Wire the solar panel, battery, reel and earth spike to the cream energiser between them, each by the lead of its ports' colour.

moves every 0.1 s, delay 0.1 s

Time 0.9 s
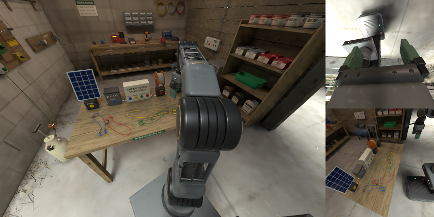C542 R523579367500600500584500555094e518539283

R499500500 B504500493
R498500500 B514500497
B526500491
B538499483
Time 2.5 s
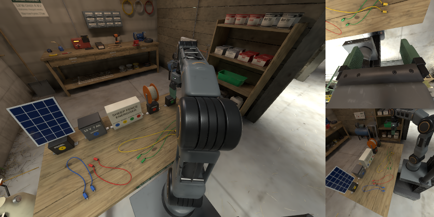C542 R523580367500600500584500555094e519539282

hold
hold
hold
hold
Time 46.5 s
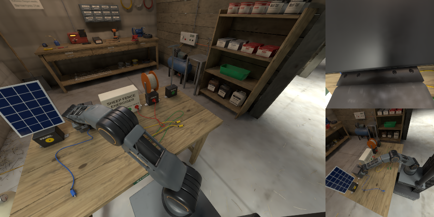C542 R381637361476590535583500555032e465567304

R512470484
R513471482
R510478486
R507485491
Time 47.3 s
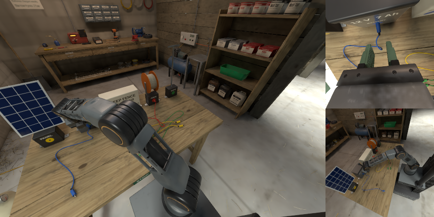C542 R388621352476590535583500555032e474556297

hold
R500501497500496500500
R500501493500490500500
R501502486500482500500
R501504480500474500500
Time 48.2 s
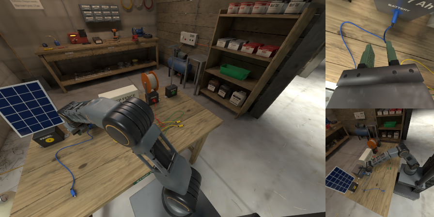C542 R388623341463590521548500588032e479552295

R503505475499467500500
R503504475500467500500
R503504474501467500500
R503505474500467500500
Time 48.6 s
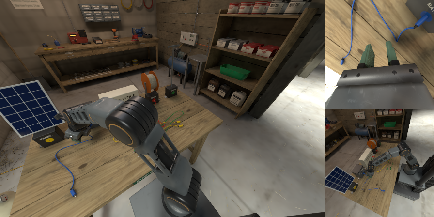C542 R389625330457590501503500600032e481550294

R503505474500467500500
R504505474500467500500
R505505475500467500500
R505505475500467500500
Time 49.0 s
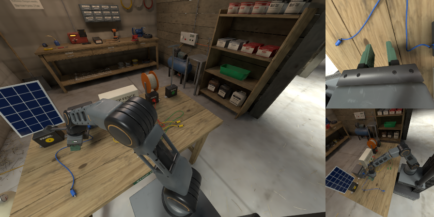C542 R391628319462590481456500590032e481551294

R504505475500467500500
R505505475500467500500
R505504476500467500500
R506504476500467500500
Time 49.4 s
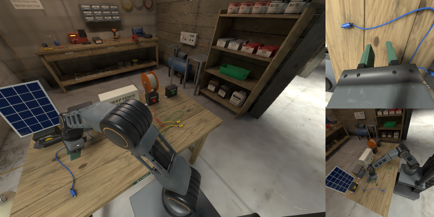C542 R392630308475591466419500559032e477553293

R505505476500468500500
R506505477500468500500
R506505477500468500500
R506505477500467500500
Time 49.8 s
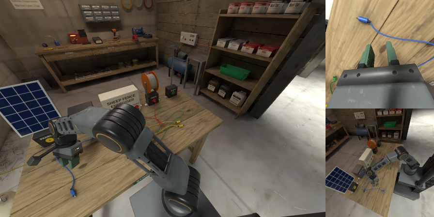C542 R395632298493591458401500515032e473555292

R505505478500467500500
R505504478500468500500
R506504478500468500500
R506504478500468500500
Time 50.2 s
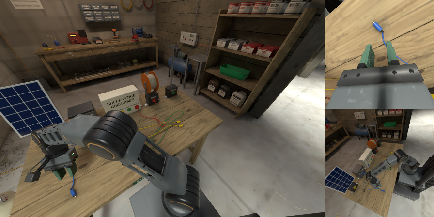C542 R397634289514591460405500468032e467559288

R505505480500469500500
R504504482500472500500
R503503486500479500500
R502502491500486500500
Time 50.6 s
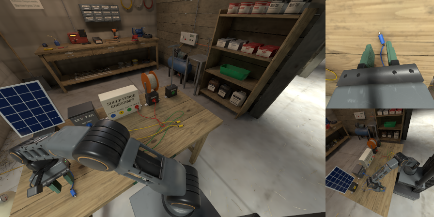C542 R399636280530591470429500429032e464561283

R501501496500493500500
hold
hold
hold
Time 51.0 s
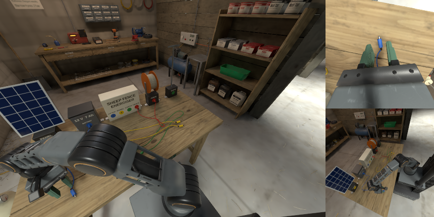C542 R400636277533591474439500421032e462562281

hold
R500505500
R500511500
R501518501500499500500
R501523501
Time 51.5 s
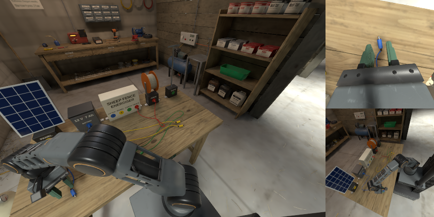C542 R400639277533591474439500421032e462563281

R500522501
R499517500
R500512500
R500508500
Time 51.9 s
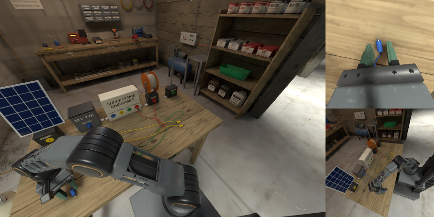C542 R400648278534591474440500420032e459565282

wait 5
R500501500500500500468
hold
hold
hold
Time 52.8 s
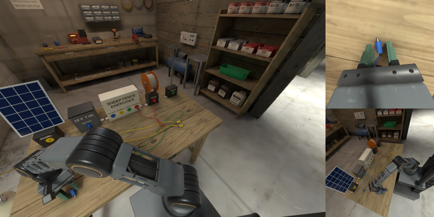C542 R400649278534591475440500420032e459566282

hold
hold
hold
hold
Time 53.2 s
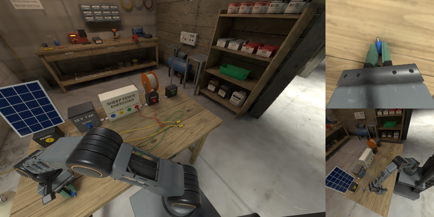C542 R400649278534591475440500420012e459566282

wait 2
R501493500
R501485502500502500500
R501475508500509500500
R500471515500518500500
R501477520500526500500
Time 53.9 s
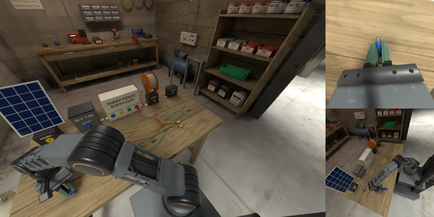C542 R400643279532591473436500423012e461563283

R501487523499530500500
R500494525499531500500
R500496526500531500500
R501497525500531499500
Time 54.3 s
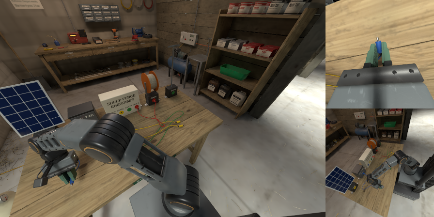C542 R400636288518590461410499456012e467559288

R500497526500531500500
R500498527501532500500
R500497526501532500500
R500497526500531500500
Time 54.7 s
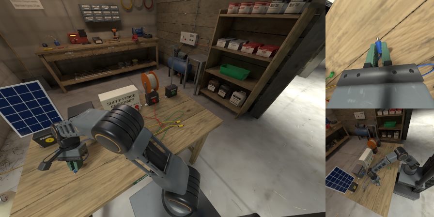C542 R400635299499591458400500501012e473555293

R500497527500531500500
R501497528500531500500
R501497528500531500500
R500497528500531500500
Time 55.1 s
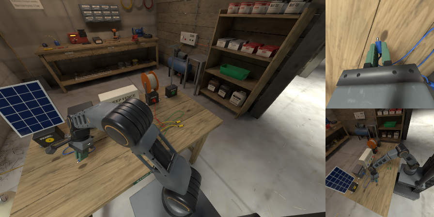C542 R400634311481591462411500546012e479552295

R500497528500532500500
R501497528500532500500
R502497528501531500500
R502497528501531500500
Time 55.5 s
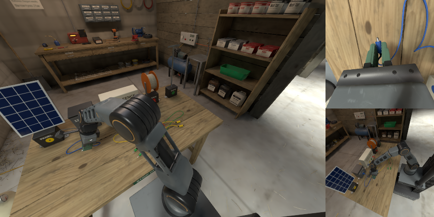C542 R401633323465590475442500581012e483550296

R502496529500532500500
R502497529500532500500
R502497529500531500500
R502497529500532500500
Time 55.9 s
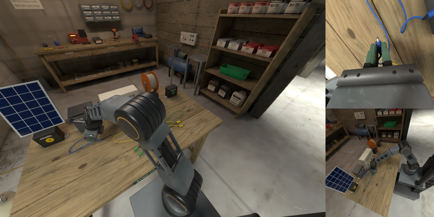C542 R402632335458591493484500599012e486549296

R503497529500532500500
R503497529500532500500
R504497529500532500500
R504497529500532499500
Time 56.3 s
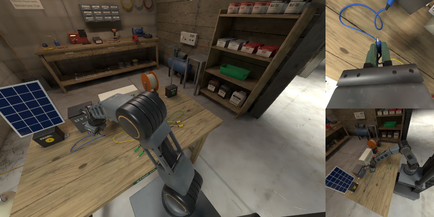C542 R403630347459590512530500595012e486549297

R504497529500532500500
R504497528500531500500
R505497525500528500500
R503498518500521500500
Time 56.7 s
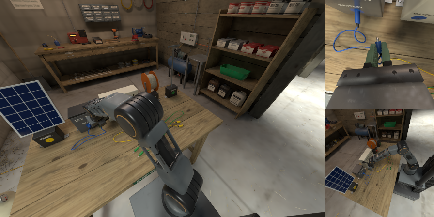C542 R405629360469591529569500572012e484551300

R502499511500513500500
R501499505500507500500
hold
hold
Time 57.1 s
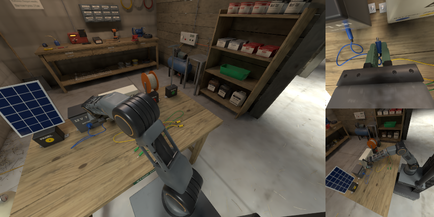C542 R406628365477591535583500555012e482552301

hold
hold
R500500500
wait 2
R504503504
R508508508
R514513514
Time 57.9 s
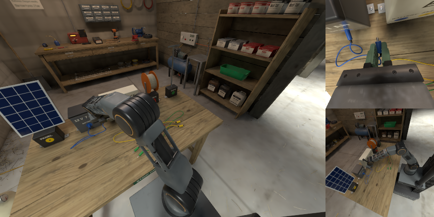C542 R407629366477591535583500555012e482553302

R519517519
R521519521
R519518520
R512512517
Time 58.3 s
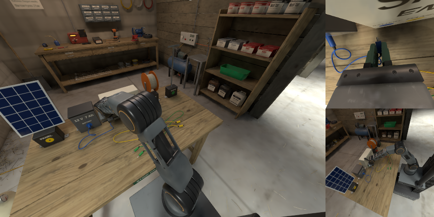C542 R414637374477591535583500555012e483553305

R504507515
R498503512
R495501509
R495499507501500500500
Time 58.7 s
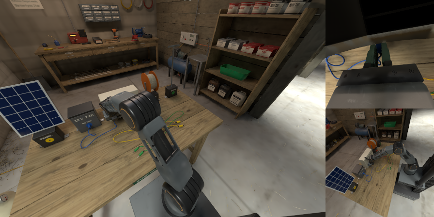C542 R416639380477591535583500555012e482556309

R496500507
R496499506
R497499506
hold
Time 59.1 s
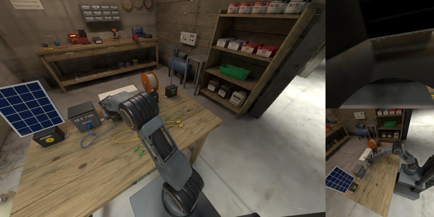C542 R414639382477591535583500555012e481558311

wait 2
R497499504
R496499506
R496499506
R496499506
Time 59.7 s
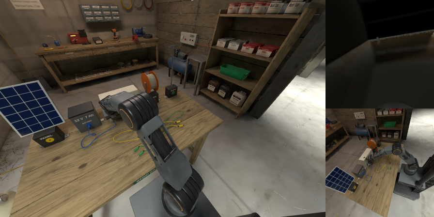C542 R414639383477591535583500555012e480558312

R496499507
R495498507
R495499508
hold
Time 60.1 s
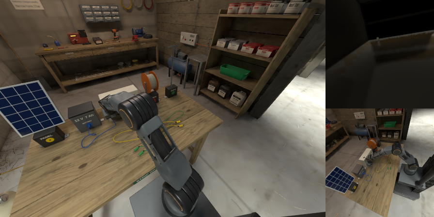C542 R413639383478592534584500555012e480559312

hold
R498500504
R500500501
R500500499
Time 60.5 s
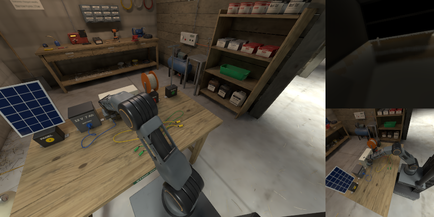C542 R414639383478591534583500555012e480559312

R501500499
hold
hold
R501500500500500500511
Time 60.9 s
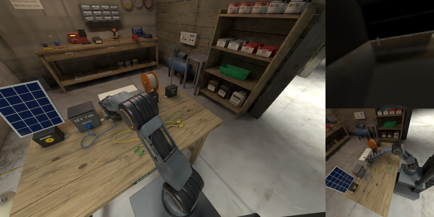C542 R414640382476590536583500555012e481558311

hold
R500500500
R500499500500500500520
R501494499
R503488496
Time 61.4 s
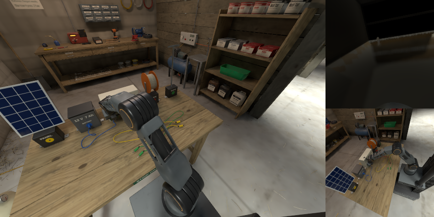C542 R414639382476590536583500555032e481558311

R507480491
R509473486
R512469482
R513471481
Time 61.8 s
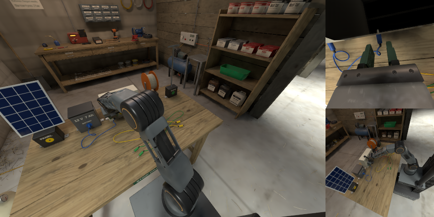C542 R417630378476590536583500555032e485553307

R510478485
R506486490
R503494495
hold
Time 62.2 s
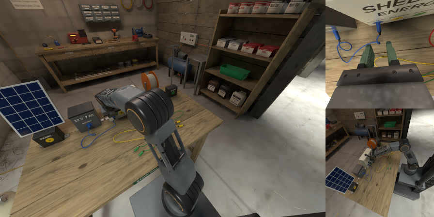C542 R421622372476590536583500555032e491548300

hold
hold
hold
R507500501500504500500
R516502502500508500500
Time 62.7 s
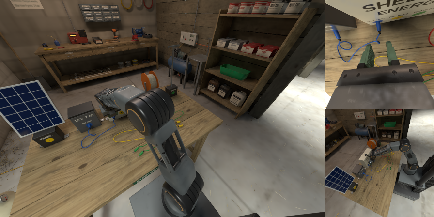C542 R421621372477590536584500555032e491548300

R530504503500515500500
R542506504500520500500
R550507505499524500500
R553507505499526500500
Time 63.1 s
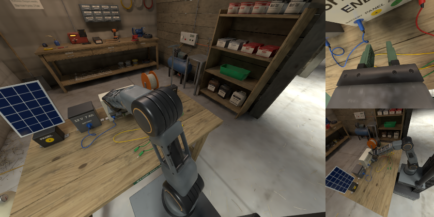C542 R435623373485590540594500534032e496545298

R554507505500527499500
R555507504500527499500
R555508504500527499500
R555508504500527499500
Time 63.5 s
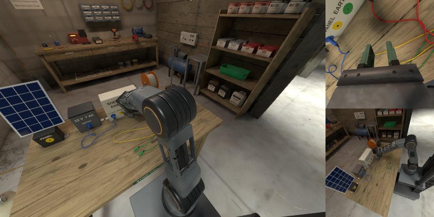C542 R458626375502591542600500495032e503543294

R555507504500527500500
R554507504500527500500
R555508503500527499500
R554508503500526499500
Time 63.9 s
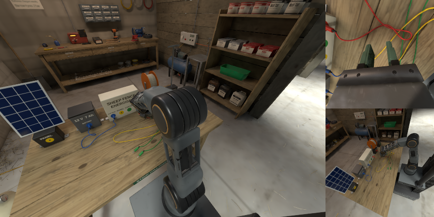C542 R481630377517591538590501457032e507542293

R554507503500526500500
R554507503500527500500
R554508503500527499500
R553508503500526499500
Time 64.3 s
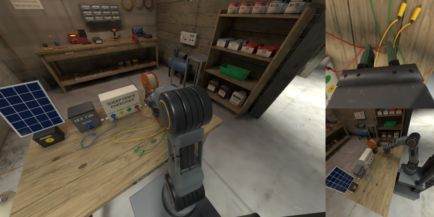C542 R504633378531591529568500426032e511542295

R551507503500525499500
R546506502500523500500
R535505502500518500500
R522503501500511499500
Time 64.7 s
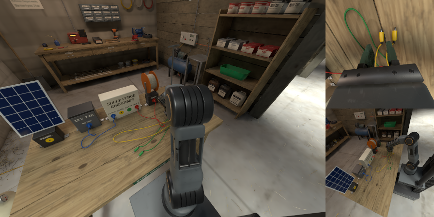C542 R524636378539591516538500407032e514543300

R510501501499505499500
hold
R500500500500500500500
hold
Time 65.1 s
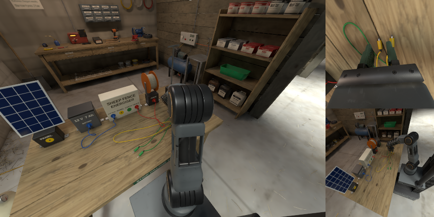C542 R528636379540591513531499405032e515544302

hold
hold
R499506501500500500487
R498512501
R497518500
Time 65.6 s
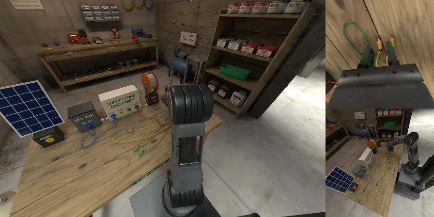C542 R528637379540591513531500405032e515544303

R497520500
R498519500
R500517500
R500513500
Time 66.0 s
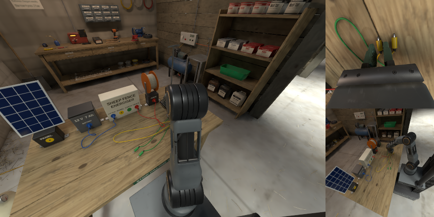C542 R527645379540591513531499405019e514546307

R500509500
R500504500
hold
R500502500
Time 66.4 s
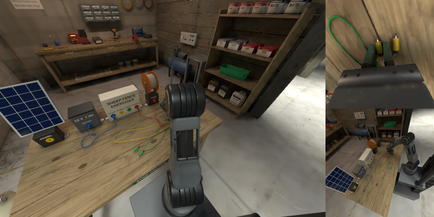C542 R527649379540591513531500405019e514547310

hold
hold
R500501500
R500501500500500500480
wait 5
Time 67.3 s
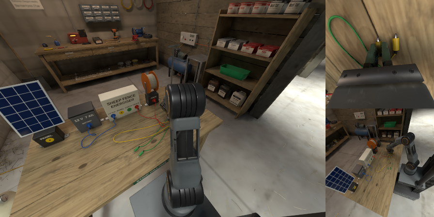C542 R527649379540591513532500405013e514547309

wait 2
R500494501
R498485501500498500500
R488474501500492500500
R476469503500485500500
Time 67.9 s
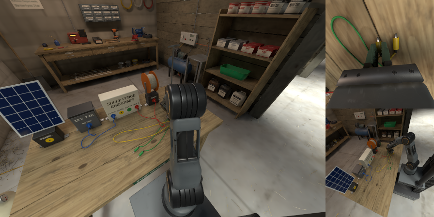C542 R527646379540591513532500405012e514546307

R463477505500477500500
R454488506500471500500
R450495506500469500500
R450496506500468501500
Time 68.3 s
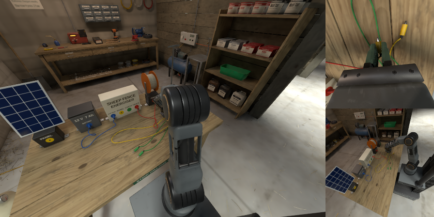C542 R512637381534590525560500420012e512543300

R450497506500468501500
R449497506500468501500
R448497505500468500500
R448496505500468500500
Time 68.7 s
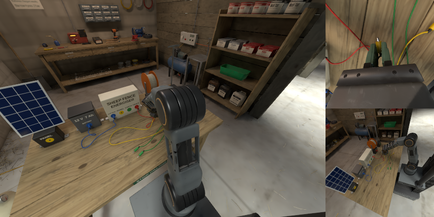C542 R491635383519591538590500456012e508543299

R449497505500468501500
R449497505500468501500
R449497504500468500500
R449496504500468500500
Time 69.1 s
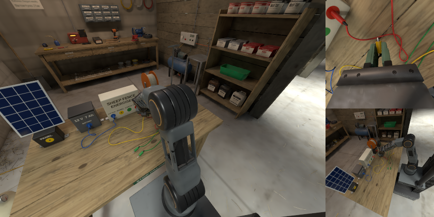C542 R469634385500591542600500501012e504544300

R451496503500469501500
R455497503500472501500
R467498502500479500500
R479499502500487500500
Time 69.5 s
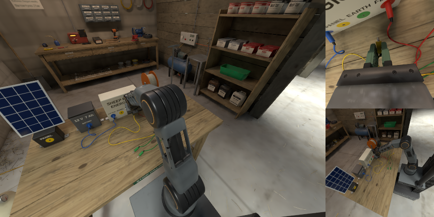C542 R449632387482591538590500544012e499547305

R491499501499494501500
R497500500
R500500500500499500500
hold
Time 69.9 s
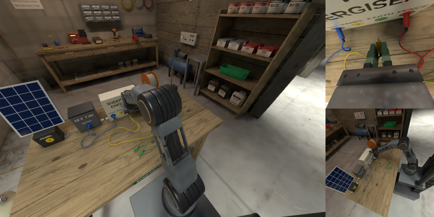C542 R443632387477591535584500555012e497548306

hold
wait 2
R494503499
R486507498
R477513497
